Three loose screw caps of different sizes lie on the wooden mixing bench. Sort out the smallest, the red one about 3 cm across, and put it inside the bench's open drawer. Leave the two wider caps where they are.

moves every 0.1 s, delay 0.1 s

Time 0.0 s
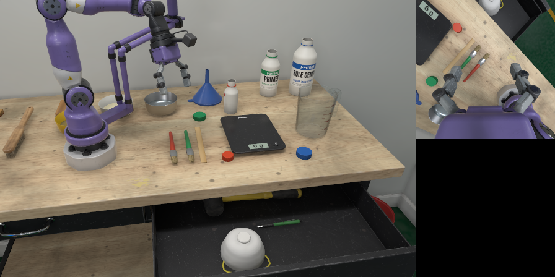C534 R481596457525591468442488419082

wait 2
R501500500500501500500
R501501499501503499500
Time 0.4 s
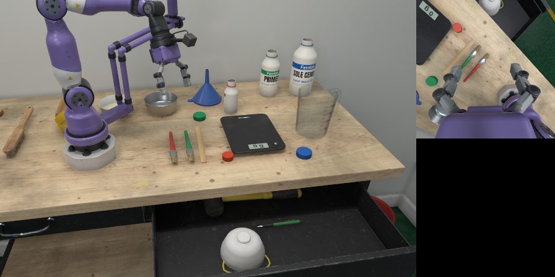C534 R481596457525591468442488419082

R502501499501505498500
R503502499501506497500
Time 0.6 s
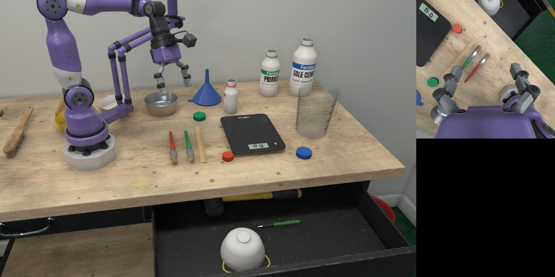C534 R481596457525591468440489421082

R504502499502507496500
R505503498502510496500
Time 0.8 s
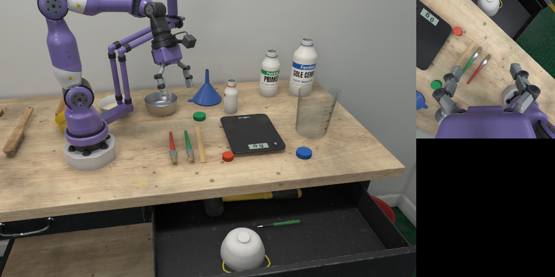C534 R482597456526591468436491424082

R506503498503512495500
R507504498504513494500
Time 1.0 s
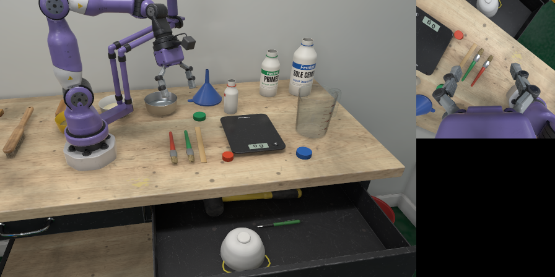C534 R483597456526591467429495430082

R508505497504514493500
R508505497504516493500
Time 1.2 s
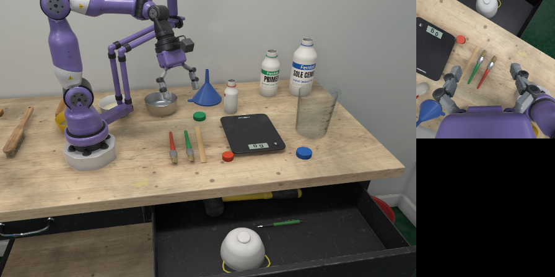C534 R485598455527591467422501437082

R508505497505518492500
R509506497506519491500
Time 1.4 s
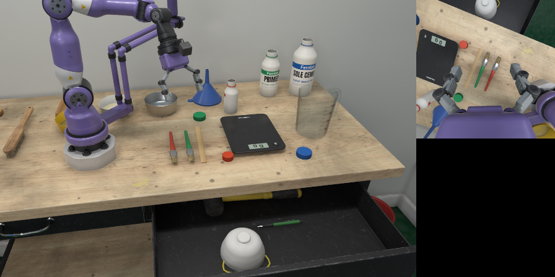C534 R487599455527590467415507448082

R510507498507520491500
R511508497508521490500
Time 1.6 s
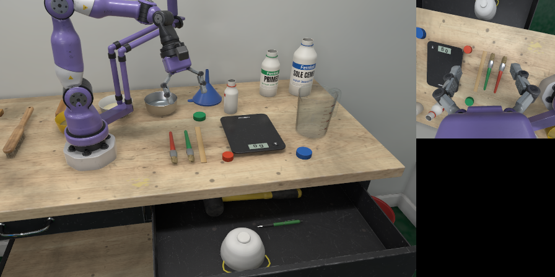C534 R489601454529590467409515462082

R511508497508523490500
R510509497509524490500
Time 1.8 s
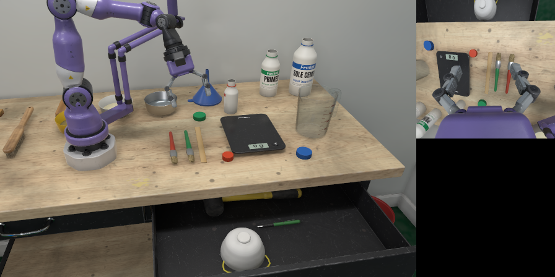C534 R491603453530590468405524479082

R511510498511525488500
R511510498512527488500
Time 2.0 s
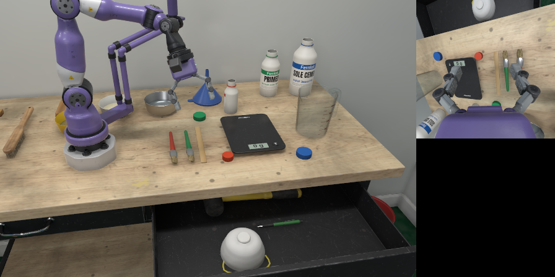C534 R494605453531590469405532499082

R511511498512528489500
R511511498513528489500
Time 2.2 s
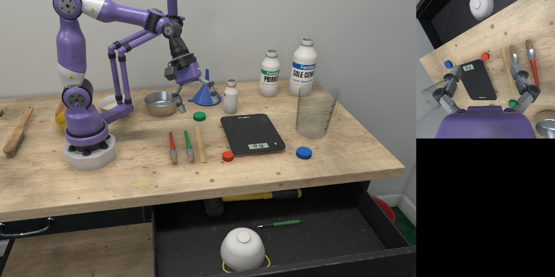C534 R495607453532590470409538516082

R511512498514529488500
R511513499515530488500
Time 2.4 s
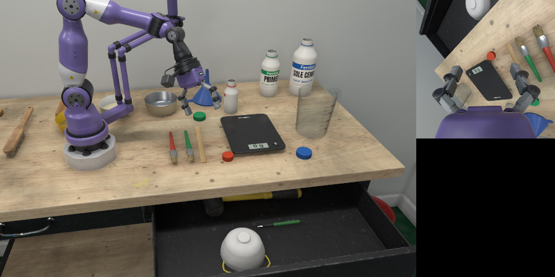C534 R499610452534590472422543545082

R510513499517531489500
R510513499518532489500
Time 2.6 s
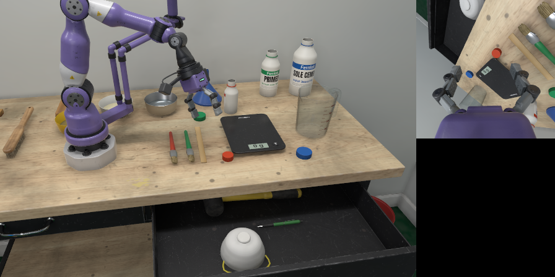C534 R501613452536590475438543566082

R510513500518532489500
R509513500519533490500
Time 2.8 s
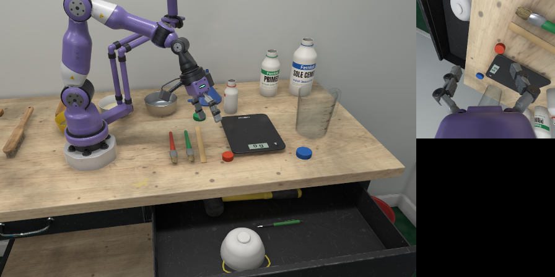C534 R503616452537590478461536584082

R508513500520533491500
R508513501521533492500
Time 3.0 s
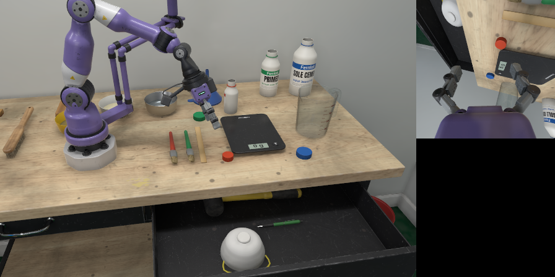C534 R505619452539591482486525596082

R508513501522534492500
R507512502522534493500
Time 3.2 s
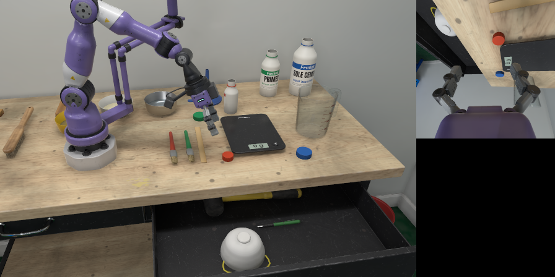C534 R507621452540591486505513599082

R506512502523533494500
R506511502523533495500
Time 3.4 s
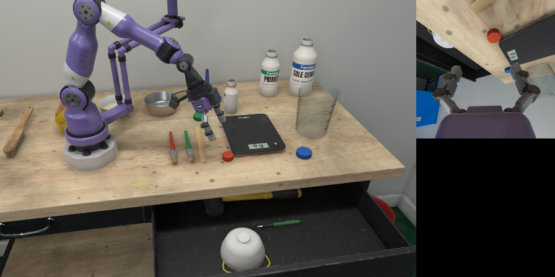C534 R509625452542590492537491593082

R506511502523533496500
R505510502523533497500
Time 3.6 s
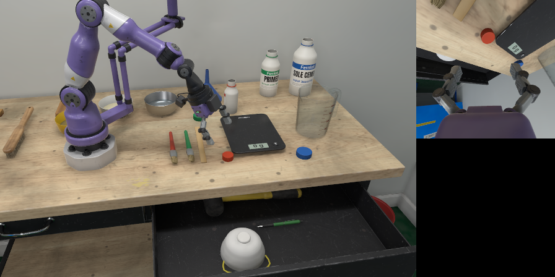C534 R510627453543590496553478582082

R504510503524532498500
R504509503524531499500
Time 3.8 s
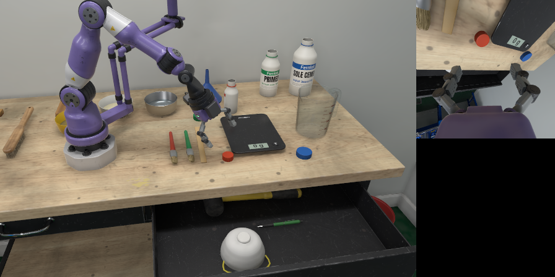C534 R511629453545589502574461555082

R504507502523530500500
R504507502523530500500
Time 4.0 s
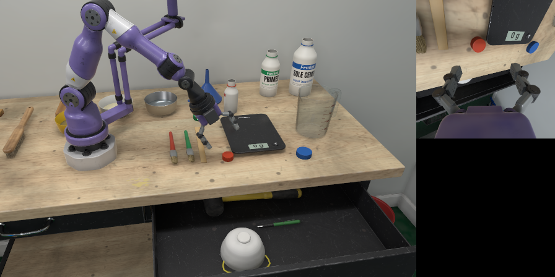C534 R512631454547588508584453528082

R503506502522529501500
R503505503522527502500
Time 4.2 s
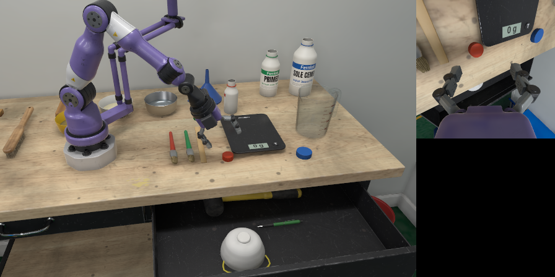C534 R513633455549587512587451500082

R503504502521525502500
R502504502520523502500
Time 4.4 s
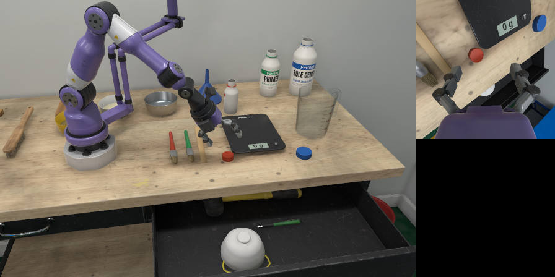C534 R514634455550585516586455475082

R502504502519522502500
R502503502518521502500
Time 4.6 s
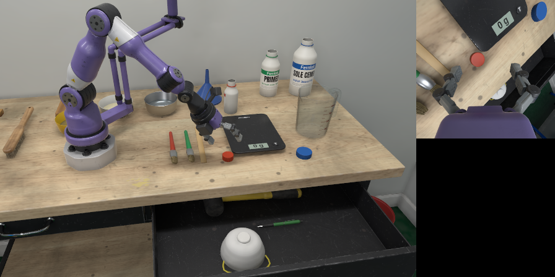C534 R514635456552583520580462454082

R502502501517519503500
R502501501516517503500
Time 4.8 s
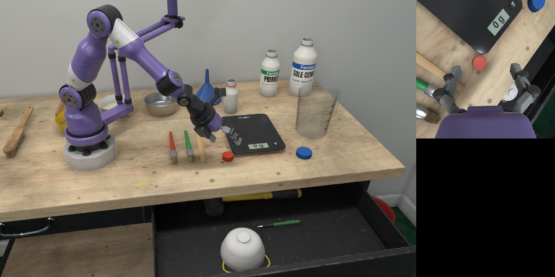C534 R515636456553581523572471437082

R502501501514515503500
R501502501513513502500
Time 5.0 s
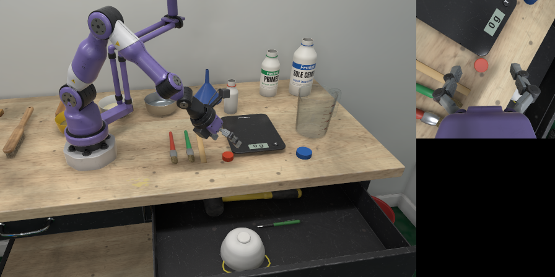C534 R515636456554580526564481426082

R501501500511511502500
R501500500509509502500
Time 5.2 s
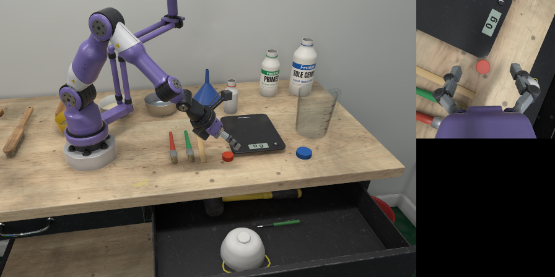C534 R515636456556578528557489418082

R501500500507508502500
R501501500505506501500
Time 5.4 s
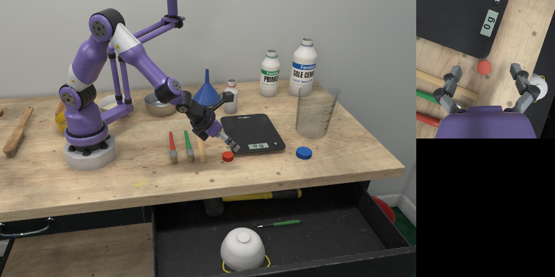C534 R515636456556577529551495414082

R500501500504504500500
R500500500
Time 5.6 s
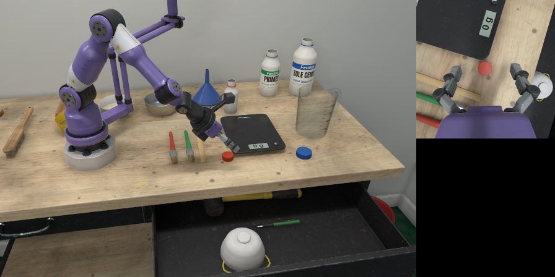C534 R516636456557576530547499412082

hold
hold
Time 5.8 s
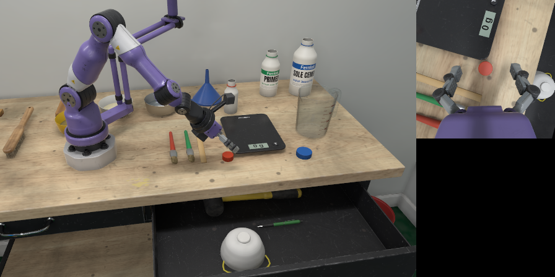C534 R516636456557576530547500412082

R500506501500500501474
R499512501
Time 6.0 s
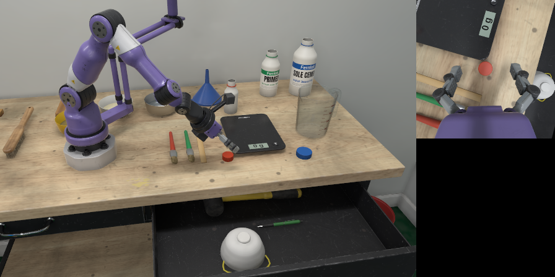C534 R516637456557576530547500412082

R499515501
R500517501
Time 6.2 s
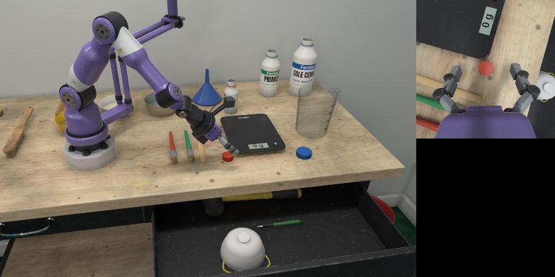C534 R515640456557577530547500411081

R500515500
R500512500
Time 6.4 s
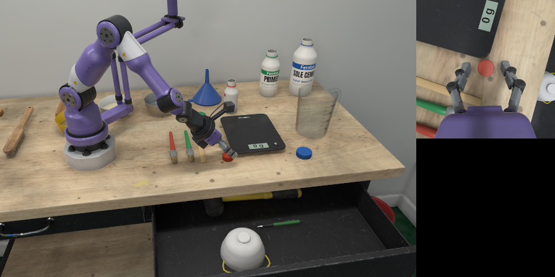C534 R516644457557577530547500412055

R500508500
R500505500
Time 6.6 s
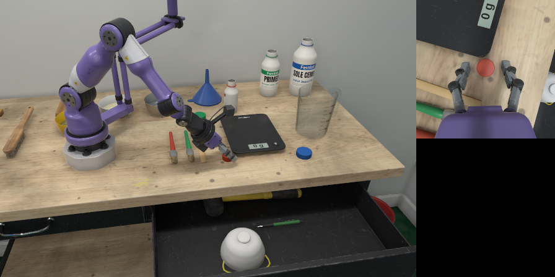C534 R516646457557577530547500412056

hold
hold
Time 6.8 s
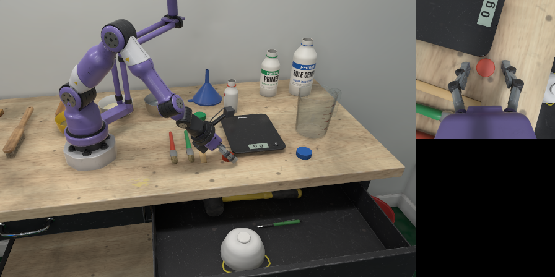C534 R516647457557577530547500412056

R500500500500500500472
hold
hold
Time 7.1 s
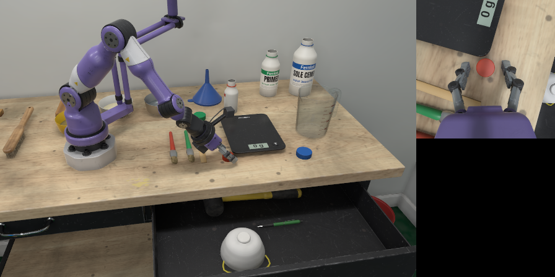C534 R516647457557577530547500412056

hold
hold
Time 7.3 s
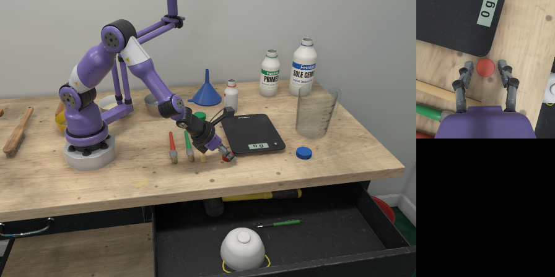C534 R516647457557577530547500412036

R499500500500500500492
hold
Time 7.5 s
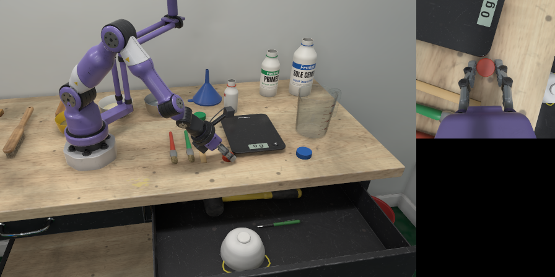C534 R516647457557576530547500412032

hold
hold
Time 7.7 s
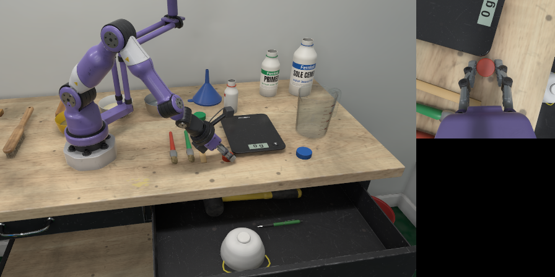C534 R515647457557576530547500412032

R500493498
R499485494
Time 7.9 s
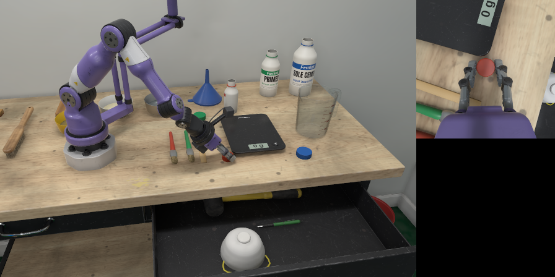C534 R515646457557577530547500412032

R495478486
R492474477500501501500
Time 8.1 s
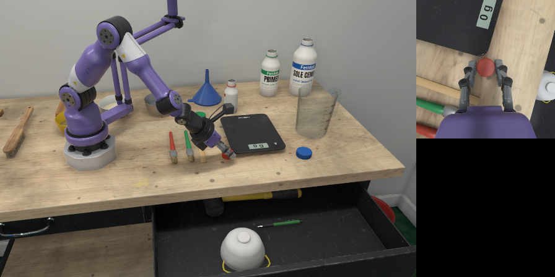C534 R515642455557576530547500412032

R489475466500503501500
R486480457499504502500
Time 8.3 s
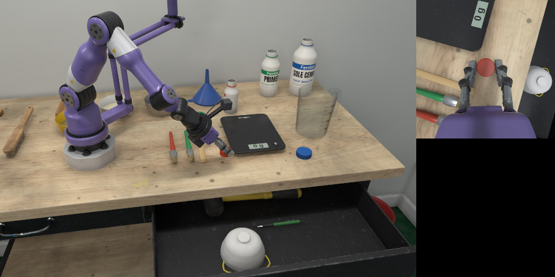C534 R513636449557577529545500411032

R484489453499505502500
R484498451499506502500
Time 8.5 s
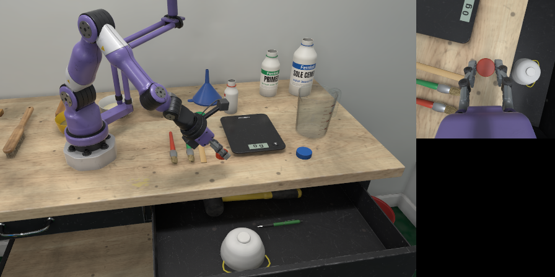C534 R509632439557578527543500410032

R484509451499507502500
R485520454499507503500
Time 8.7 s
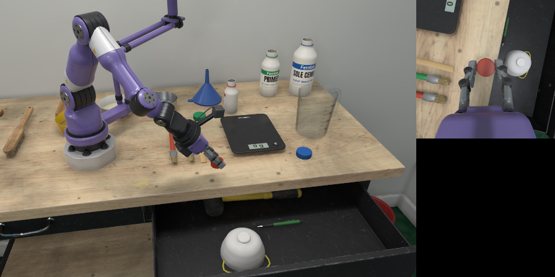C534 R506632428557579524538501408032

R487530460499507503500
R488538465498507502500
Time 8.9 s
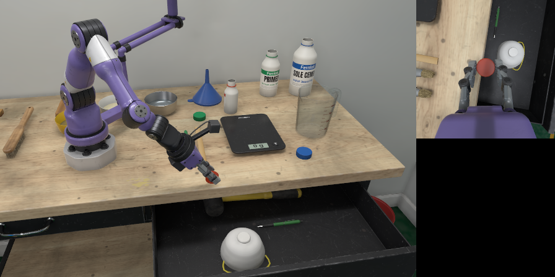C534 R503638418556580521534501406032

R490544471498507502500
R492548477499507503500
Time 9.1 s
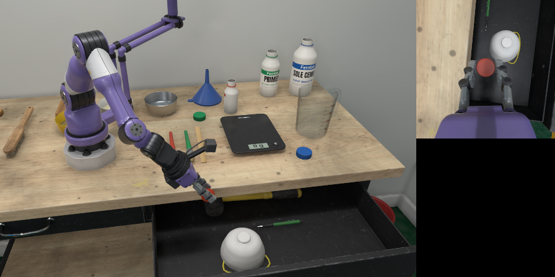C534 R500646411556581517529501404032

R494551483499506502500
R496551488499505502500
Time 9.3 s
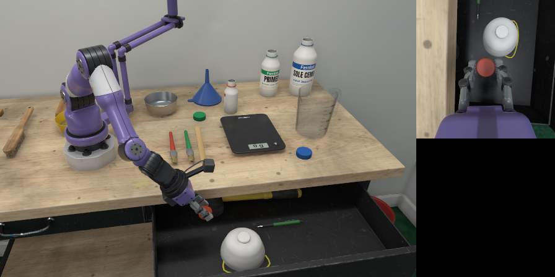C534 R499657406555582515524501403032

R497547493
R497542496499502501500
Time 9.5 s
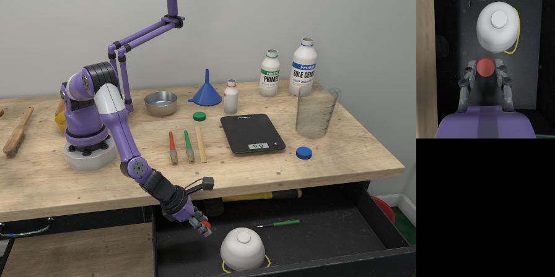C534 R498668404555583513521501402032

R498534497
R499526498
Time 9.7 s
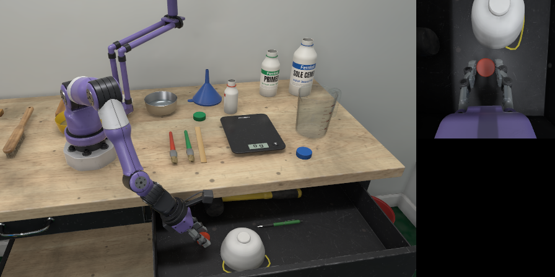C534 R498675404555583512521501402032

R499518500
R500511500
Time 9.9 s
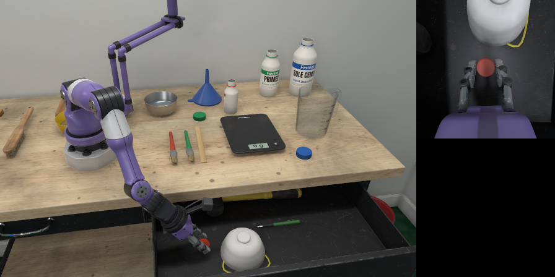C534 R498682403555583512520500402032

R500505500
hold
